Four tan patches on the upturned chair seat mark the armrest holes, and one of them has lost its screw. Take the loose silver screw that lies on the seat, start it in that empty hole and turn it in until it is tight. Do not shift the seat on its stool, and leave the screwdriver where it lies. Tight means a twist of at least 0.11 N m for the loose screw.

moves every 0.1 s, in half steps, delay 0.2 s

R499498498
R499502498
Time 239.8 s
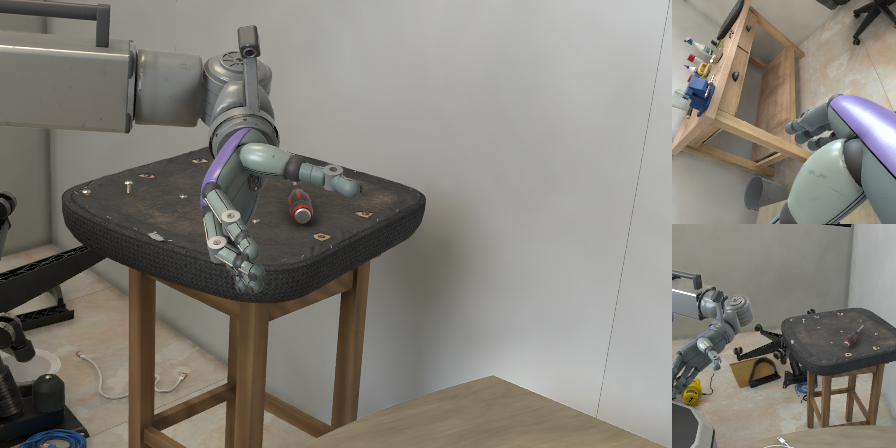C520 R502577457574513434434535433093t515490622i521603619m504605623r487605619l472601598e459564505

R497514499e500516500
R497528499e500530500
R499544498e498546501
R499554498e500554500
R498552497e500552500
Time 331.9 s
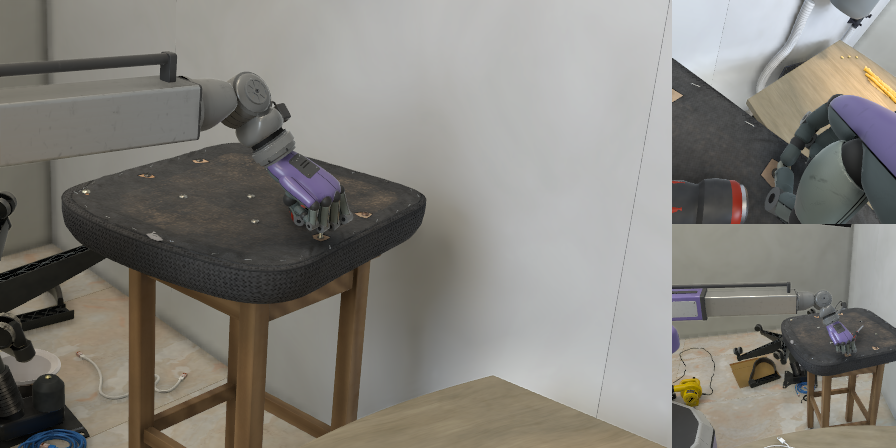C520 R508644623509598517590499456000t518539603i520556603m506534579r492530572l483531564e459594605

hold
R501506497498498501500t500502499i500498499
R499504498498494501500t499500500i500501500
R501504497498486501500t500499500
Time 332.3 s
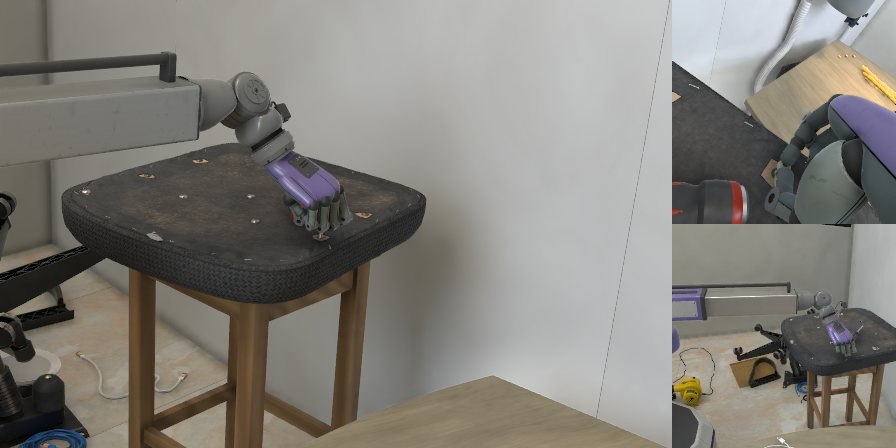C520 R508644623509598517590499456000t518539603i520556603m506534580r491530572l482531564e459594605

R501504497497474502500
R501502497491450504500t500498500i500501501
R501502497485424503500i500502501
R503502498479398502500t499494501i499506502r500500501
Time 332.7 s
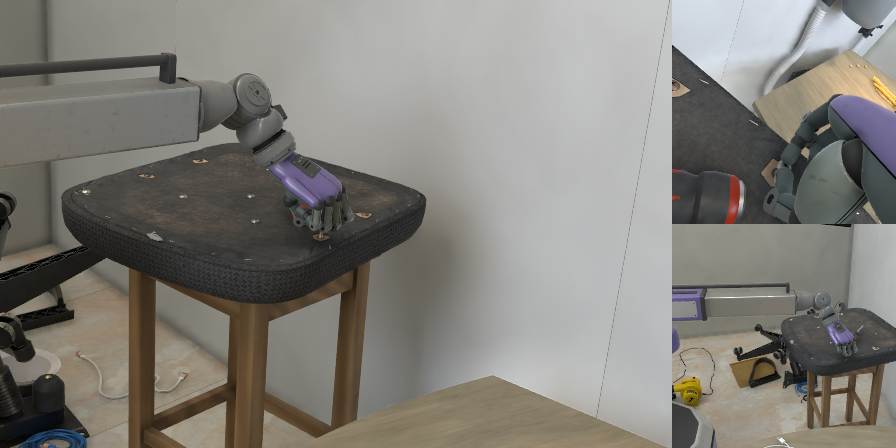C520 R508644623505599515596500472000t518537602i520557602m506534580r491530572l482531564e460594602

R503502501477382498500t499493502i498508503m500501504r500501503l500500502
R503498501477372491500t500496501i498507503m500502505l500500504
R502496499479372487500t500500501m500502505r500501503l500500504
R502494499483372482500i499499500r500501503l500500504
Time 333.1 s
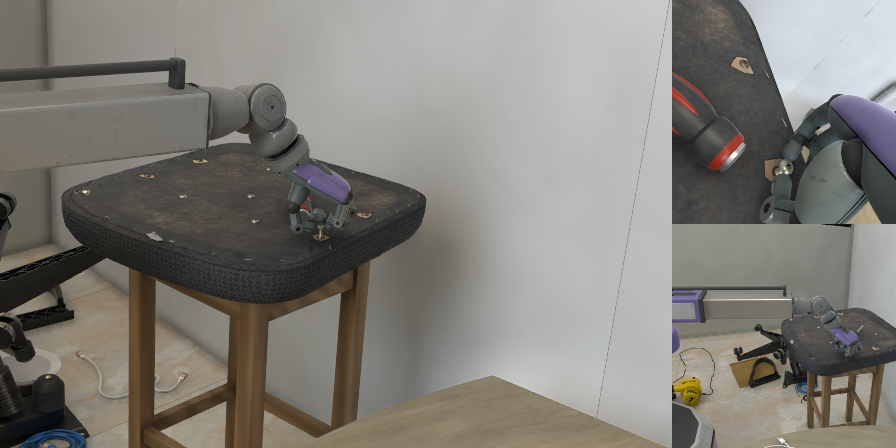C520 R508645623499600500590501544004t517531604i519564605m507535583r491531574l482531566e466593590

R503494501488376482500t500501500i500498499m500501502l500501502
R501494502493390483500l500501502
R501494502497414485500r500500501l500501502
R498496501501450490500i500499500m500500501
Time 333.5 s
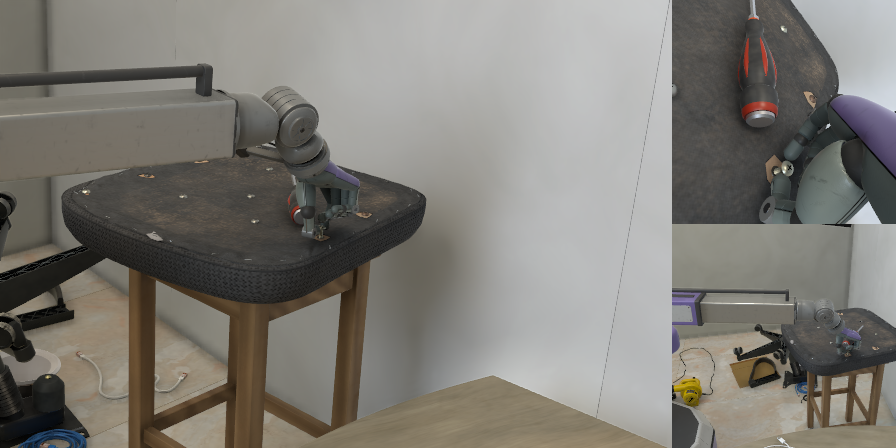C520 R509644623514599495529501596003t517532604i518564605m507536586r491532577l482532569e477593583

hold
hold
hold
R499500498t500501500i500499500
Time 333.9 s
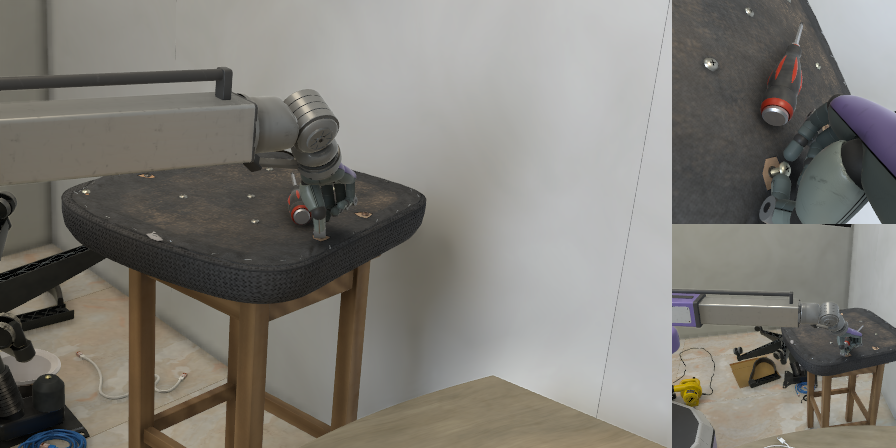C520 R509644623519598499508500600002t517533604i518563605m507536587r492532578l482532570e480593581

R499500498500502500500t500505500i501495499
R499500498500504500500
R499498498501506502500i501495499
R499498498499508503500t500500499i500499499r500500499
R499498498499514503500t501504497i501495497m500499497r500499496l501500498
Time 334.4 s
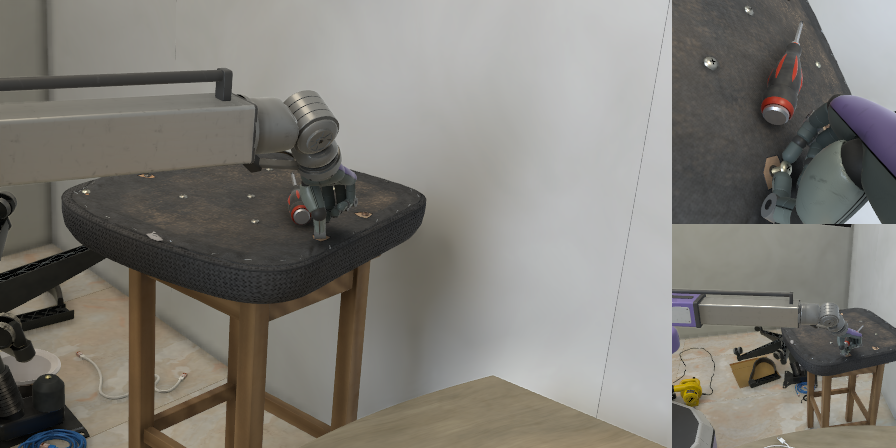C520 R509644623519598498510500600000t517535604i519560604m507536587r492532578l482532570e480593581

R499498498501528504500t501507495i501492495m500498496l502499496
R499498498503546508500t501508495m500498496r500499496
R499498496507578514500t501509496i502491495m500498496r500499496l502499496
R498502494509606518500t501505499i501495499m500498496r500499496l501499496
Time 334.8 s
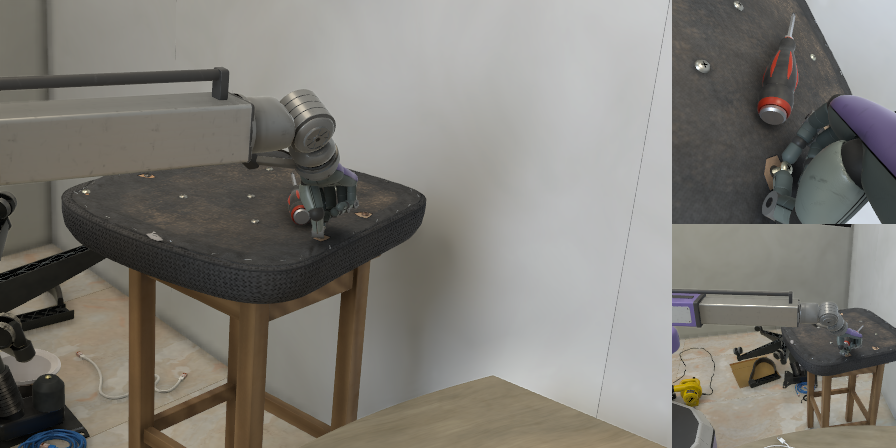C520 R509644623515599496523500597000t518537602i519558603m507535584r492531576l483531567e477593582

R498504494515622519500t500502500i500498500m500499496r500499496
R497504495519626514500m500499496r500499496l500500498
R497504495521626510500
R497506495523626506500t501501500m500501500r500500498l500501501
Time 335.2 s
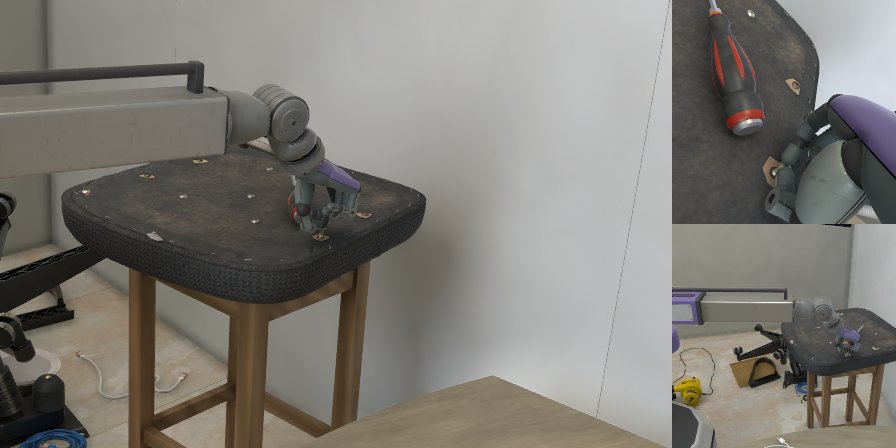C520 R509644623501600499580500560000t517539602i520557602m507533579r492530572l483530563e467593589

R495506496524626501500
R493506497521622496500
R496504498514582496500
R499504498505536497500
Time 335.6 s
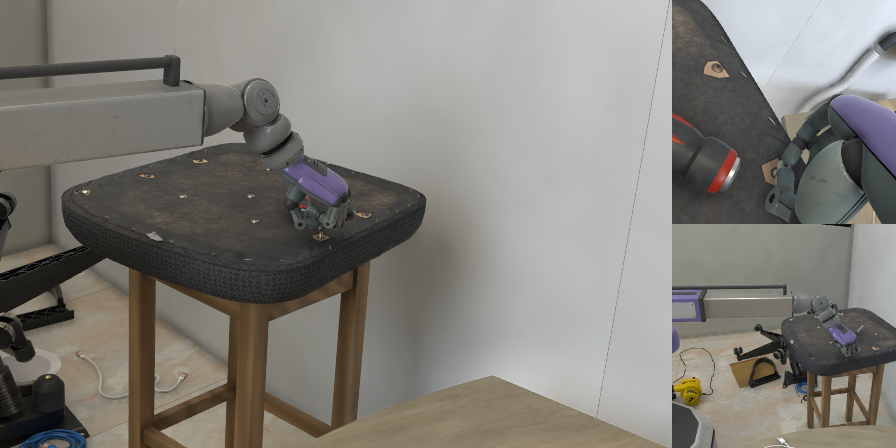C520 R508644623503599515598500480000t517539602i519557602m507534578r492530570l483531562e460594602

hold
Rm500500501r499500500l500500502
hold
Ri500499500r500500499l500500501
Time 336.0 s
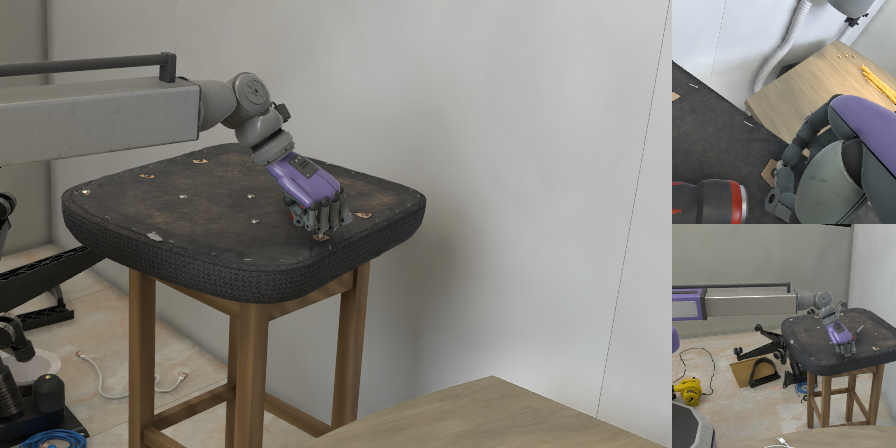C520 R508644623509598517590499455000t517538603i519557602m507534579r491530571l482531563e459594605

R499500498498496501500t500501500i500501500m500500499r501500499l500500499
R499500498498490501500t500499500m500500499
R501498497497482502500
R501498497495462503500t500498500i500501500
R502498499488436503500t500498501i500502501
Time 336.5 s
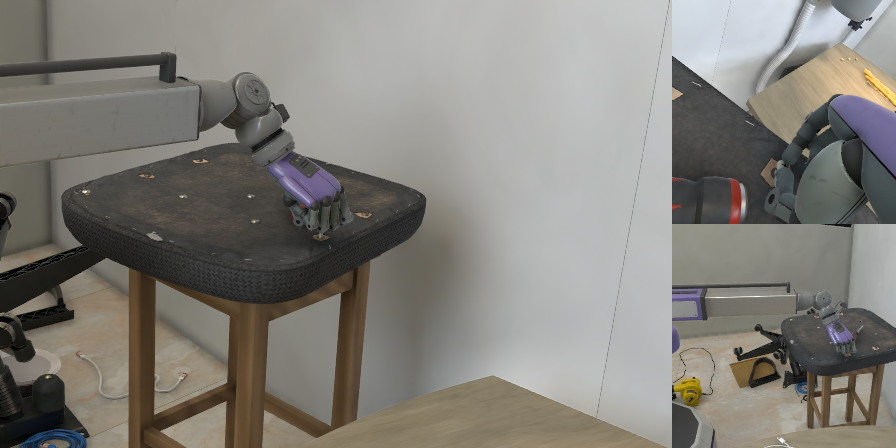C520 R508644623507598516592499461000t517538603i519558602m507534578r492530571l482531562e459594604

R502498499482410502500t500495501i499505501
R502496499478390500500i499505502
R503496501478378496500t500497499i499505501
R504496499479374490500i499502501
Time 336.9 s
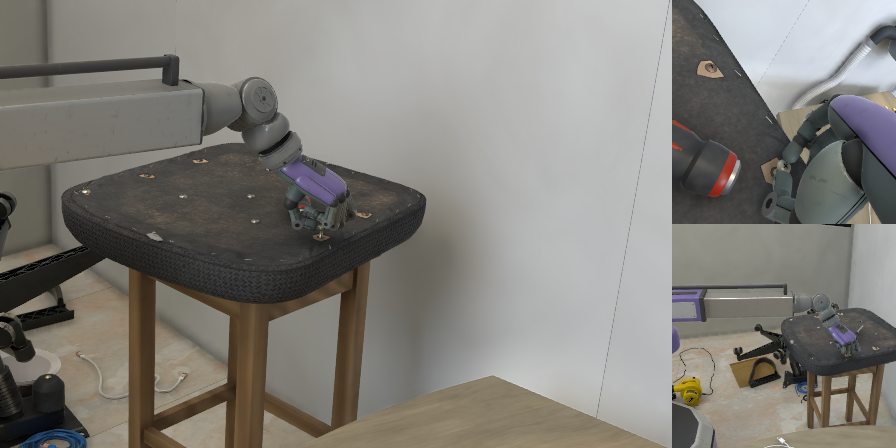C520 R508644623499600506599500515000t517533604i519562603m507534578r492530570l482531562e463593594

R503496501483374485500t500499500m500501503r499500503l500501504
R501498502486372483500t500500501i500499501m500501505r499501505l500501506
R501498502491384482500t500500501m500501506r499500504l500501506
R501500502495402482500m499501505r500501503
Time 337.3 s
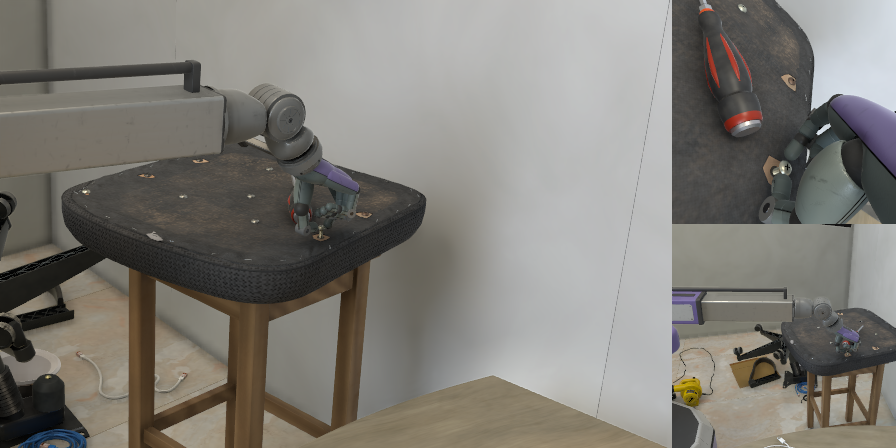C520 R509644622508600494555501584002t518532603i518564604m507534581r492530573l482531565e473592585

R498500501499434488500r500501502l500501502
R499500498501466494500m500501502r500501502l500501502
Rm500501502l500501502
hold
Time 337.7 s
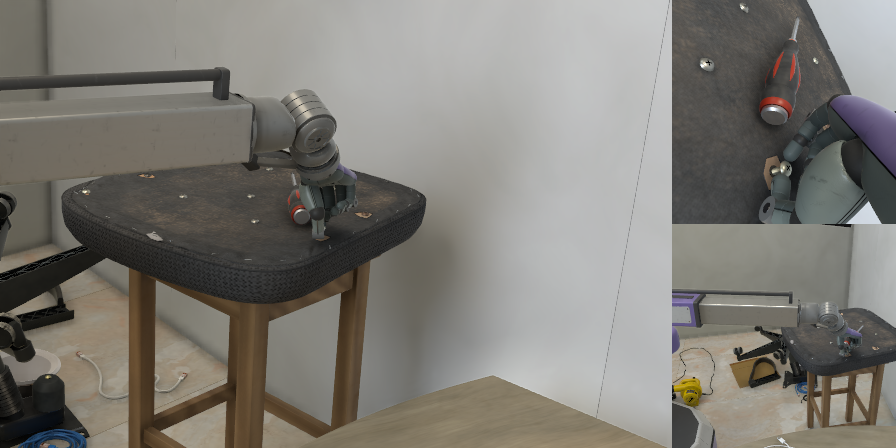C520 R510644623519598498508500600002t518532604i518563605m506535585r492531577l482532569e480593581

hold
Rt500503500i500497499
R497498499500502500500t500505500i501495499
R497498499500504500500
R499498498498506501500t500503500i500501500
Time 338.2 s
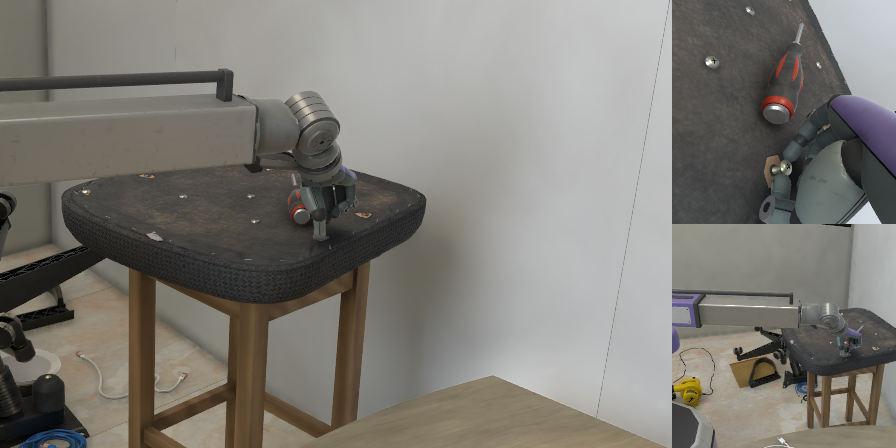C520 R510644623519598499508500600000t518534604i518561604m506536587r491531578l482533570e481593581

R499498498499508503500t500499499i500498499
R499498498502514503500t501503497i501494497m500499497r500499497l501499498
R499498498503528505500t501506496i502490495m500498496r500499496l501499496
R501498497503546508500t501508496i502491495m500498496r500499496l502499496
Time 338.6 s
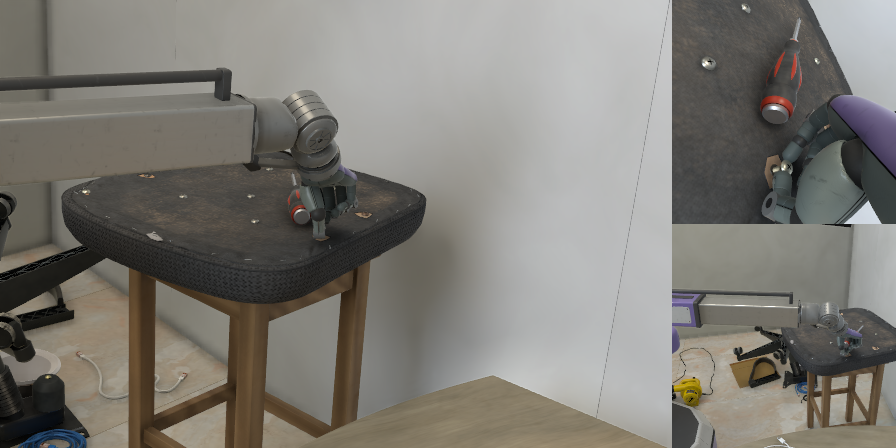C520 R509645623517599498514500599000t518536603i519560604m506536586r491531578l482532570e480593581

R498498497504578514500t501508497i502490495m500498496r500499496l502500496
R497500495509606518500i501491495m500498496r500499496l502500496
R497502495514622517500t501505498i500495498m500499496r500499496l501499496
R497504495519624514500t501501501i499498500m500499496r500499496l500499496
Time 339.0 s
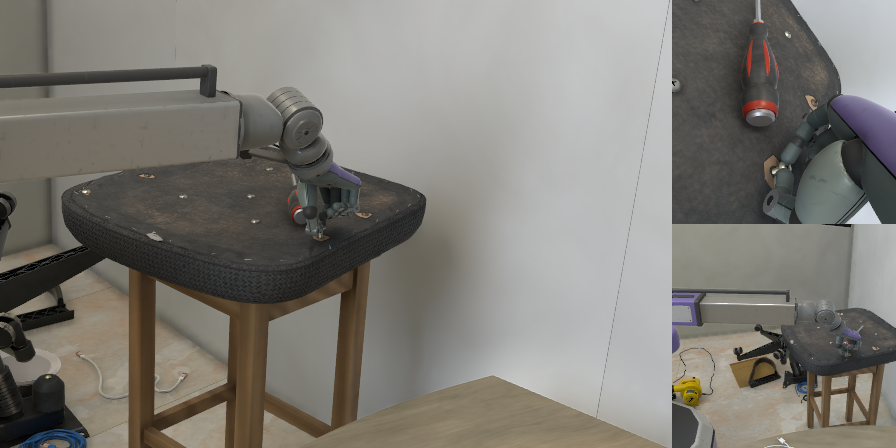C520 R509644623506600495558500581000t517539601i521556602m506533581r492530573l483531564e472593585

R497504495521626510500r500500496l500500499
R497504495523628506500m500501498l500500501
R497504495524626501500m500501500r500501499l500501503
R495506496523618494500
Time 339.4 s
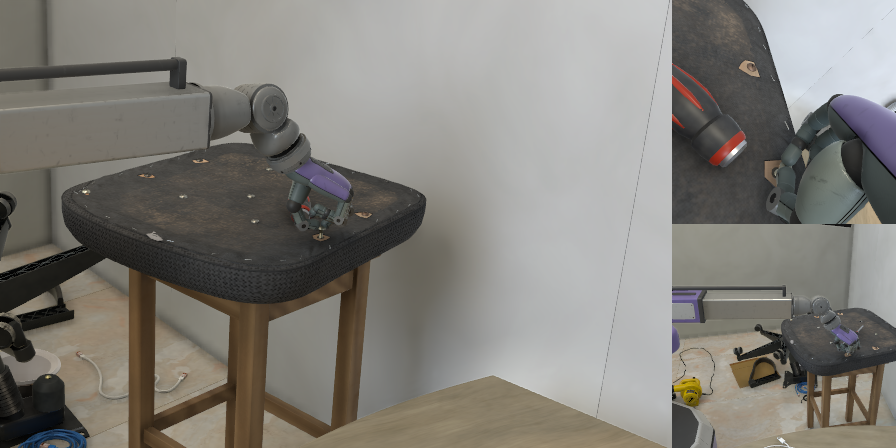C520 R508644623499600509599500511000t517539602i519556602m506533577r492529569l483531561e463593595

R495504496514580496500
R498504497505536497500t500502499m500500502r499500500l500500502
R498504497500508500500
hold
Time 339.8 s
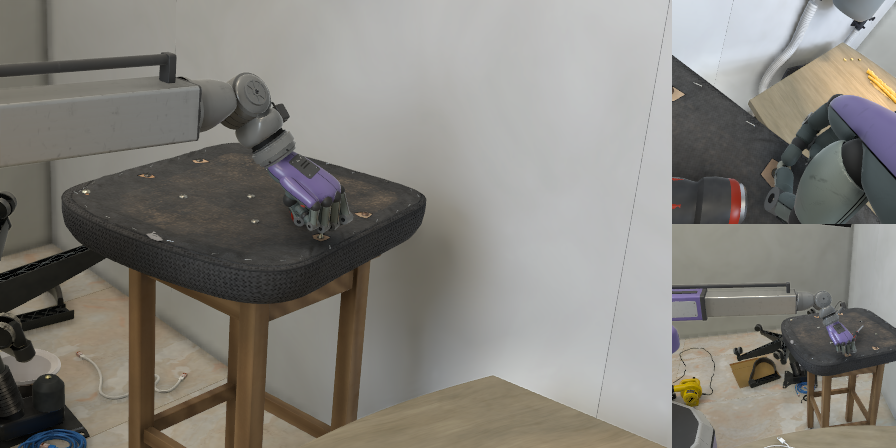C520 R508644623509598518590499456000t518538603i519556603m506533578r492530571l483531563e459594605

hold
R499502496498498501500t500501499i500498499
R499500496498494501500t501500500i500500501r500500499l500500499
R501500497497486502500t500499500i500501500r500500499l500500499
R501498497495474503500r500500499l501500500
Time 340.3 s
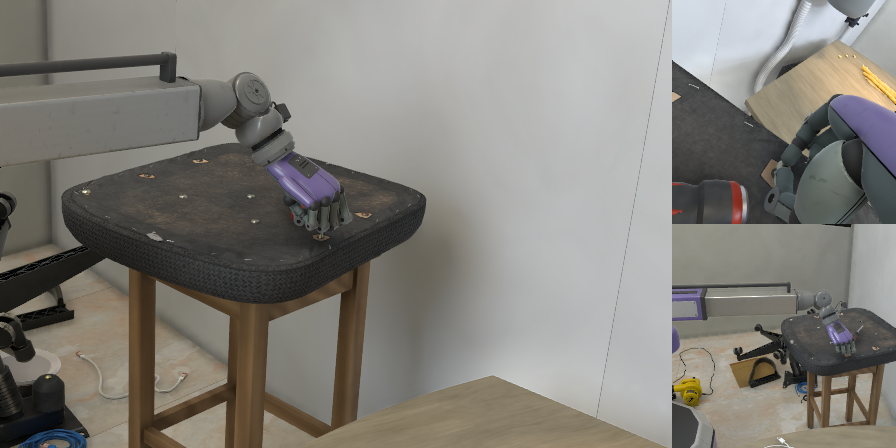C520 R508644623509598517590500457000t518538603i519557603m507533579r491530571l482531563e459594605

R501498497491450504500t500498500i500502500r500500501l500500501
R501498497485424503500r500500501
R502498499481398501500t500494501i499506501l500500501
R503498501479382497500t499495501i498507502m500501503r500501503l500501502
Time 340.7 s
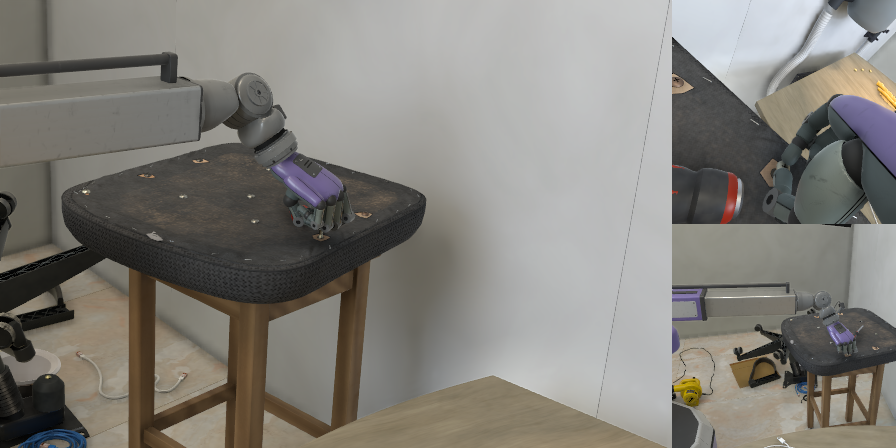C520 R508644622502599512599500486000t518536603i519558603m506533579r491530572l482531563e461593599

R503498501478374493500t499497500i498507502m500501504l500501502
R503496501479372487500i499502501m500501505r500501503l500501502
R503496501483372482500m500501503r500501504l500501505
R501498502488376482500i500498500m500501503
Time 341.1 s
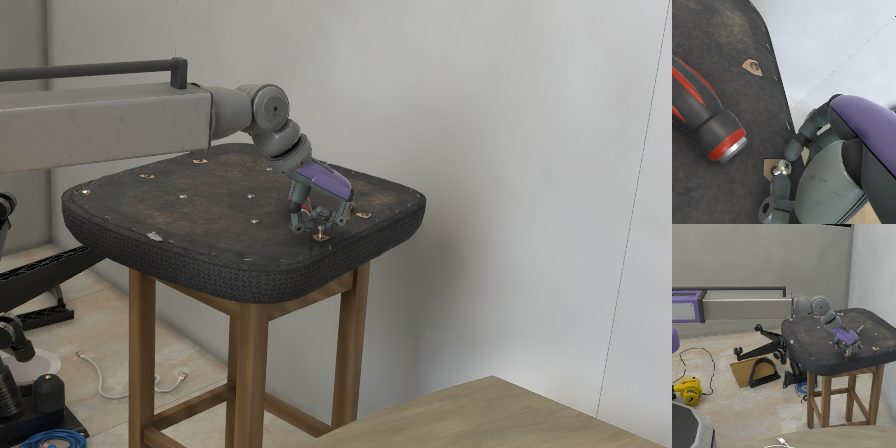C520 R508644622500600498584501554003t518532604i518565605m507534582r491531574l482532565e468593588

R499500503493392483500m500501502l500500504
R501500502497414485500m500501502l500500503
R498500501501450490500l500500501
Rl500500501
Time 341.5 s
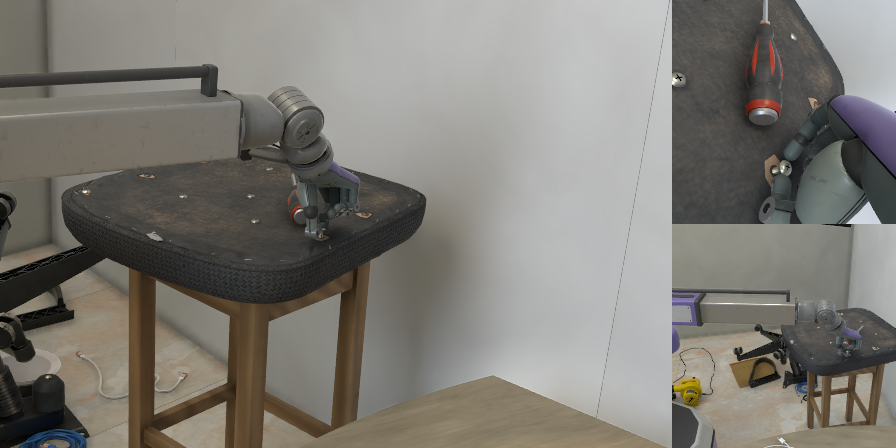C520 R509644623516599496523501597002t517532603i518564605m507535585r491532578l482532569e479593582

hold
hold
Rt500501501i500498500
Rt500504500i501495499
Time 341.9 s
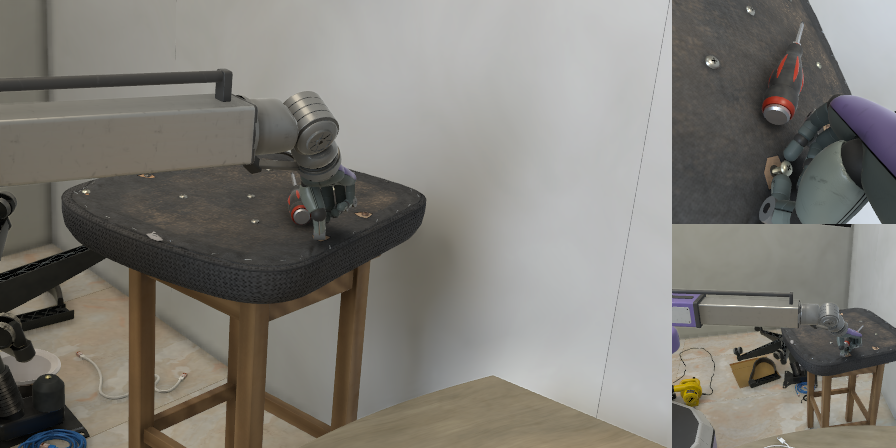C520 R509645623519598499508500600002t517532604i518563605m507536586r491532578l481532570e480593581

R499498498499504503500
R499498498499506503500t500504500i501495499
R499496498501510502500t500499500i500499500
R499496498501514502500t501502498i501496498m500500499r500499498l501500499
R499498498501528504500t501506496i501493495m500498496r500499496l502499496
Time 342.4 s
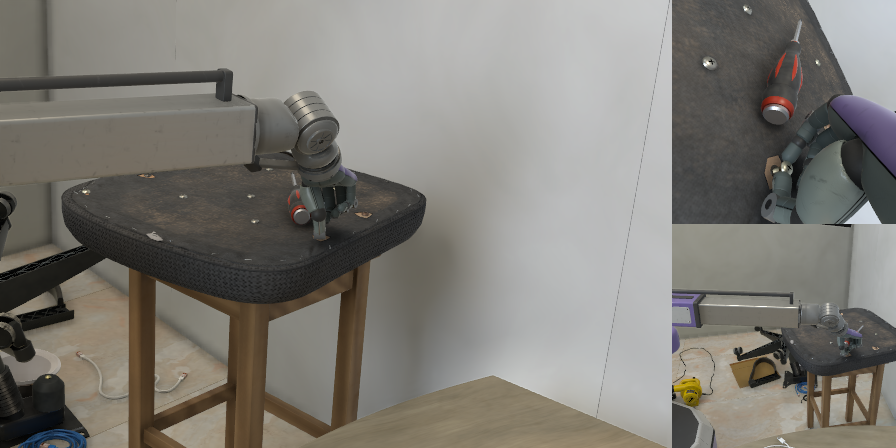C520 R509645623518598498512500599000t517535604i519560605m507536586r491532578l481532570e480593581

R501498497501546509500t501508495i502491494
R499498496506578513500m500498496r500499496l502499496
R498500494511604517500t501507498i501493497m500498496r500499496l502500496
R497502495517620518500t500503500i499497500m500499496r500499496l501499496
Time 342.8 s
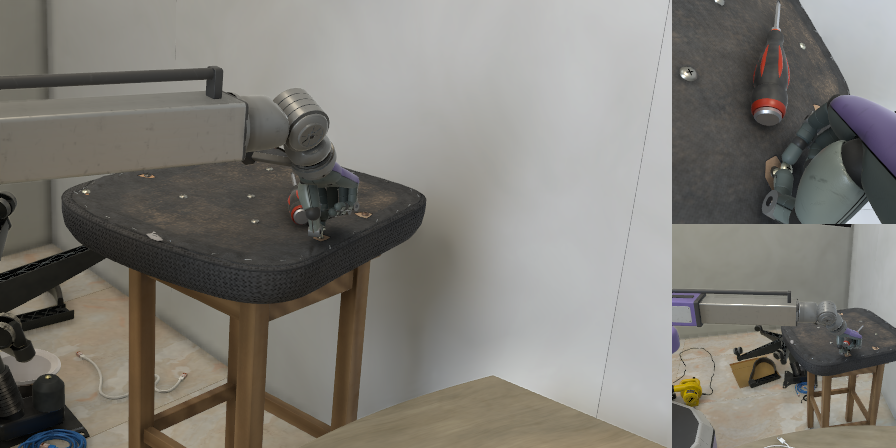C520 R509644623511599495542500591000t518538601i520556601m507534582r492531575l483531566e475593583

R497502495520626516500t501501501i500498501m500499496r500499496l500500498
R497504495521626510500i500498500m500500498r500499496
R496504493523626506500
R495506496524626501500m500501501r500500499l500501502
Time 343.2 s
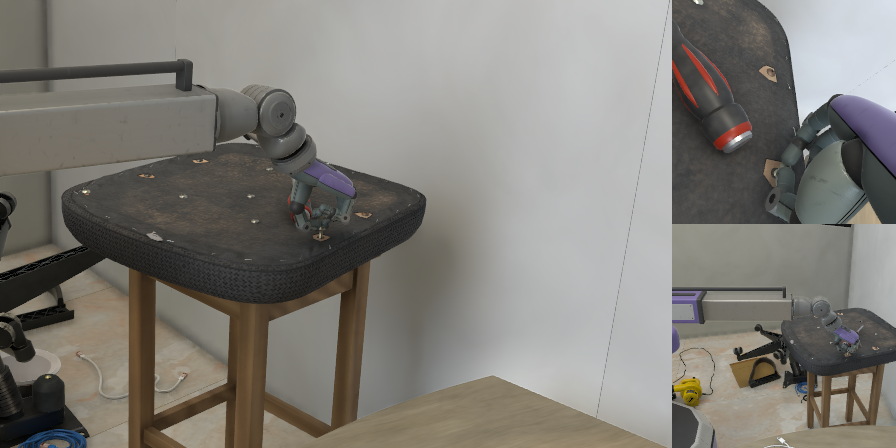C520 R508644623498600505595500531000t517539602i520557602m507533578r492529571l483530562e465593591

R493506497521620496500
R496504498514580496500
hold
R498504497500508500500
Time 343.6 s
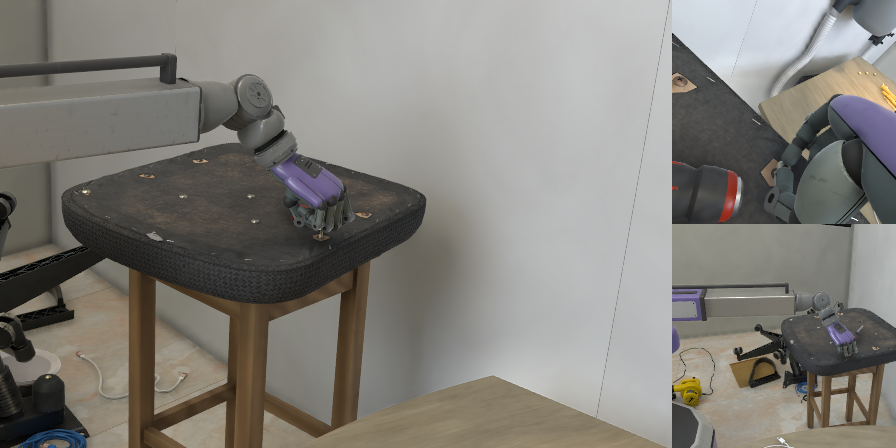C520 R508644623508598518591500459000t518538603i519557602m507533579r492530571l483531563e459594604

hold
hold
R498502497498498501500i500499500r500500499
R498500497498494501500t499500500i500499500r500500499l500500499
R499500498497486502500t500499500i500501500r500500499l500500499
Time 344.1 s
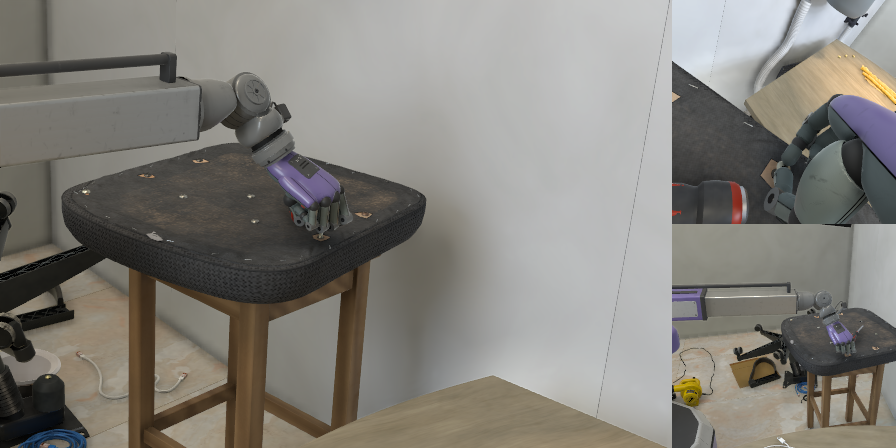C520 R508644623509598517590499456000t518538603i519557603m507533579r492530571l483531563e459594605

R499498498497474502500r499500500l500500501
R501498497491448504500t500498500i500502500r500500501l500500501
R501498497485422503500
R502498499481398501500t500495500i499505501
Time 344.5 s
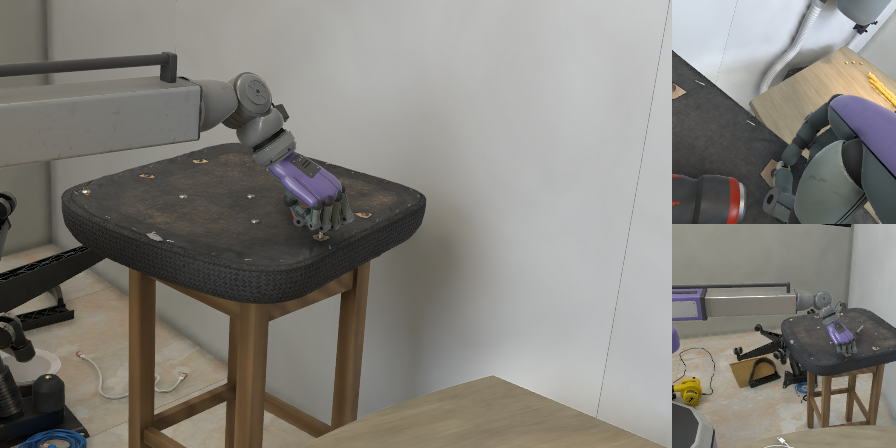C520 R508644623505599515596500472000t518537603i519558602m507533579r491530571l482531563e460594602

R503498501479382497500i499505502r500500499
R503498501478374493500i499505502
R503496501479372487500i500502501m500500501r500500501l500500501
R503496501483372482500m500501503r500501503l500501502
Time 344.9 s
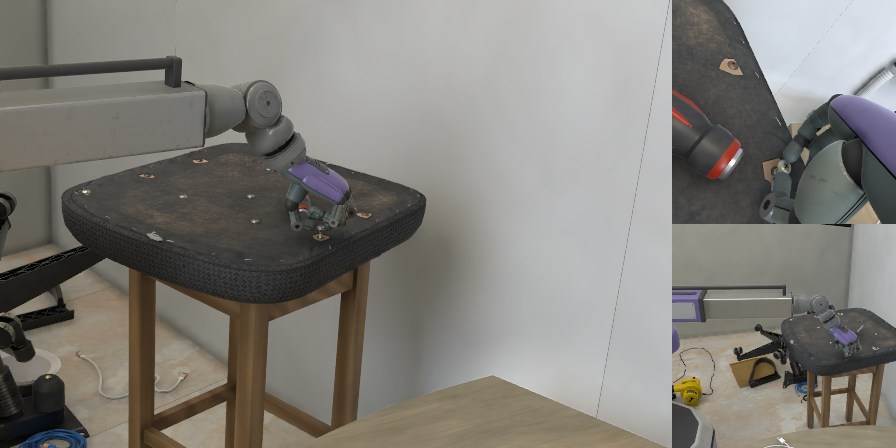C520 R508644622499600503594500535001t518533603i518563604m507533579r492530571l482531563e466593590

R501498502487376480500
R499500503493394483500t499500501m500501503r499501505l500501506
R500500500497416485500m499502505
R500500500499450491500l500501502
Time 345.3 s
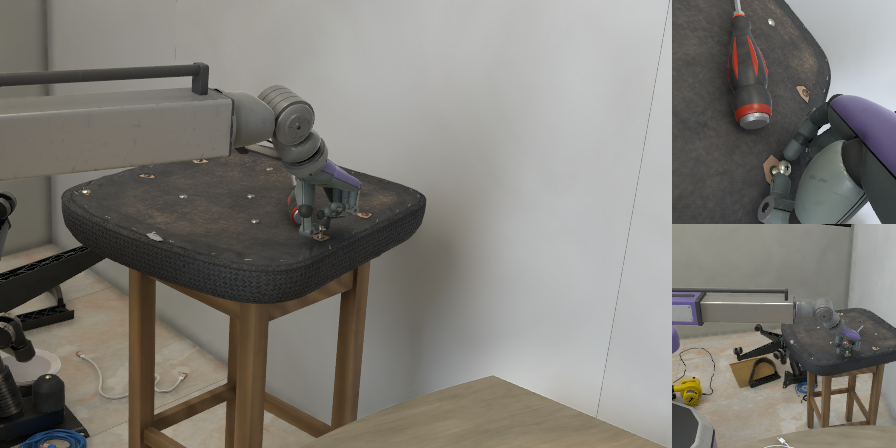C520 R509644623514599495529500596002t518532603i519564604m507534582r492531575l482532566e477593583

Rl500500502
Rm500501502l500500502
R497498499501500502500l500500501
Rl500500501
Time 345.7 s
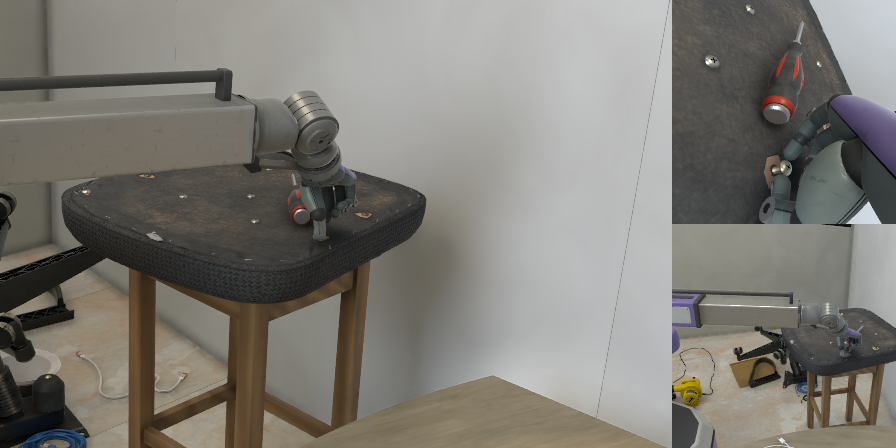C520 R510645623519598498508500600003t517532604i519564604m506536586r491531578l482532569e481593581

hold
Rt500504500i500497500
Rt500505500i500496500
R499498498500502500500i500496500
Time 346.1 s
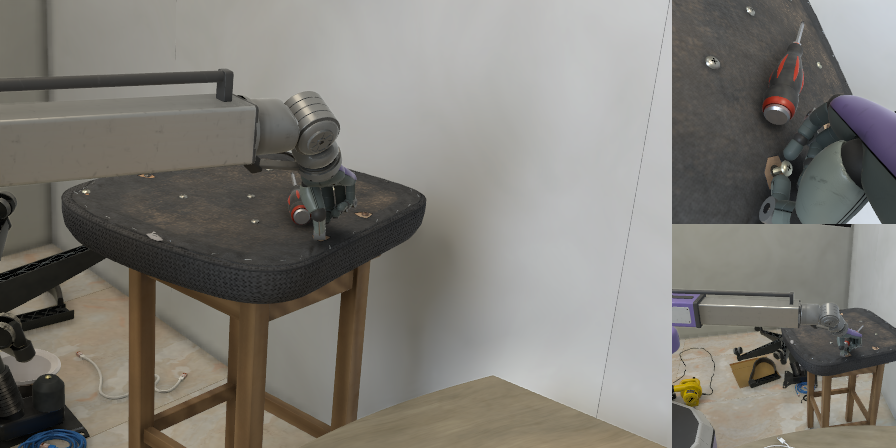C520 R509645623519598499508500600002t517533604i519563604m506536587r491531578l482532570e481593581

R499496498500504500500t500501500i500495499
R499498498501508502500t500499499i500498499
R499498498501512502500t501503497i501495497m500499497r500500497l501500499
R501498497501522504500t501507495i502492495m500498496r501499496l502499496
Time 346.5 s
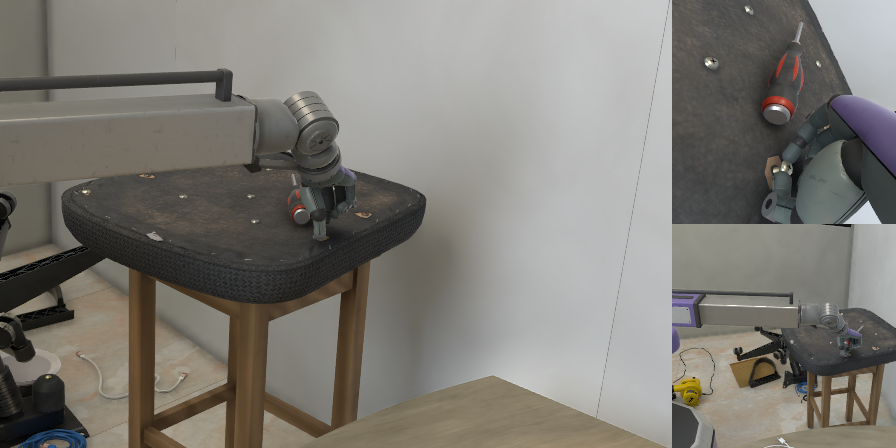C520 R509645623518598498512500599000t517535604i519560605m506536587r491531578l482532570e480593581

R501496497502536506500t501508496i502491495m500498496r501499496
R499498496505560511500t501509497i502491495m500498496r500499496l502500496
R499500496508592516500t501507498i501492496m500498496r500499496l501500496
R498504494512616518500t501503500i500497500m501499496r500499496l501499496
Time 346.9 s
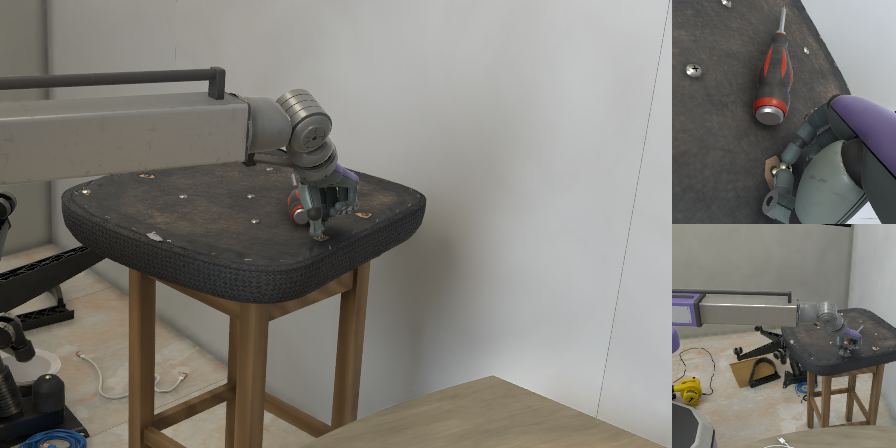C520 R509644623511599496541499591000t517538602i520556602m506534582r492530574l483531565e476593582

R497504495516624516500t501501500i500498500m501499496r500499496l500500497
R497504495521626513500i500498500m500500497r500500497l500501500
R497506495523628509500
R495506496524628503500m500501501r500501499l500500503
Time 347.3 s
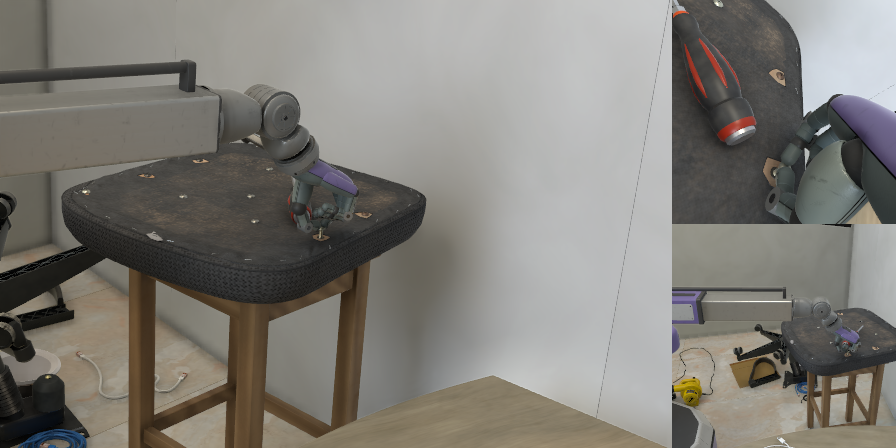C520 R508644623498600505595500532000t517539602i520557602m507533577r492529570l483531562e466593590

R495506496523628499500
R495506496518602495500
R496504498509556496500
R498504497503520498500
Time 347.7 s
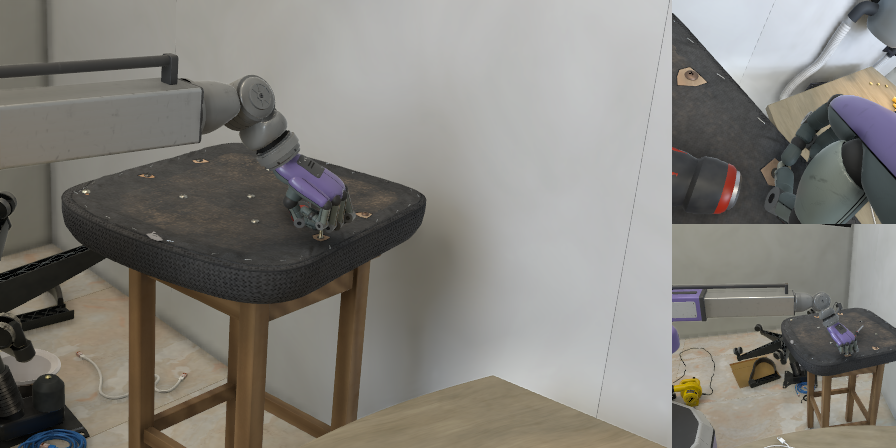C520 R508644623506598517593500463000t518539603i520557602m507534578r492530571l483531563e460594603

R498504497500504500500
hold
Ri500499500m500500501r499500500
R498502497498498501500t500501500m500500501r499500500l500500501
R498500497498494501500t500499500i500501500m500500499r500500499l500500499
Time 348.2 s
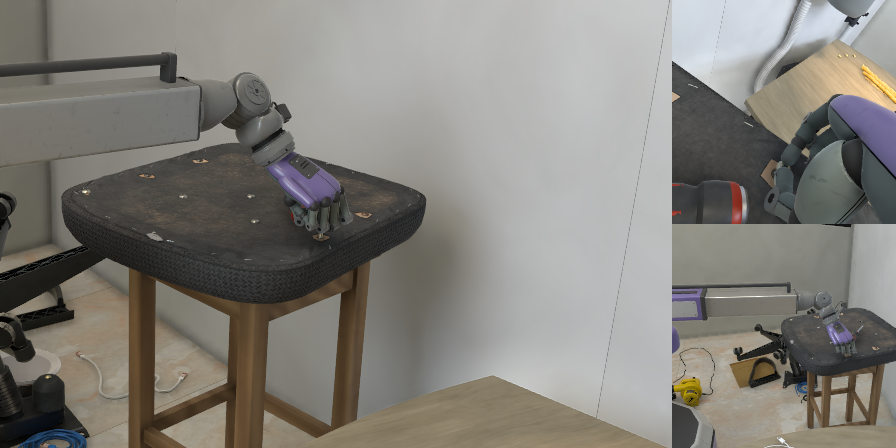C520 R508644623509598517590500456000t518538603i520557603m507534578r492530571l483531563e459594605

R499500498498486501500m500500499r501500499l501500500
R499498498497474502500t500499500i500501500
R501498497491448504500t500498500i500502501
R501498497485424503500t500496500i500504501
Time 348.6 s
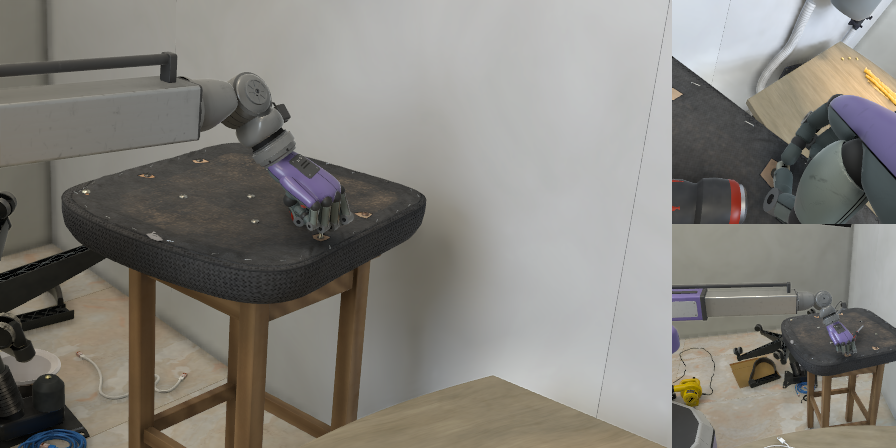C520 R508644623507598517592500461000t518537603i520557602m507534578r492530571l483531563e459594603

R502498499481398501500t500495501i499506502m500501503r499500502l500500502
R503498501479382497500i498506502m499501506r499501503l500500504
R504496499477374491500i498505502m499502507l500500504
R503496501479374487500i499501501r500501503l500500504
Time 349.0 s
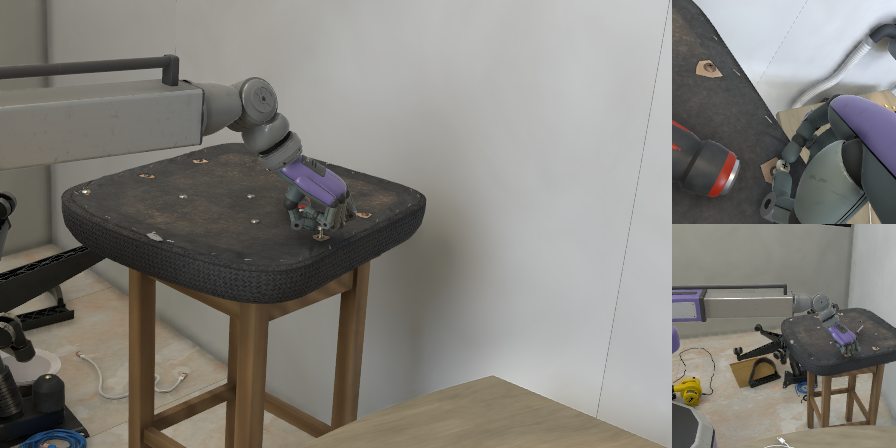C520 R508644623499600507599500515000t518533604i519562604m507534579r492530572l483531564e464593593

R501496502483374482500t499500500i500499500m500501503r500501503l500501502
R501498502488374482500l500501502
R501500502493392483500r499500502l500501502
R501500502497416485500l500501502
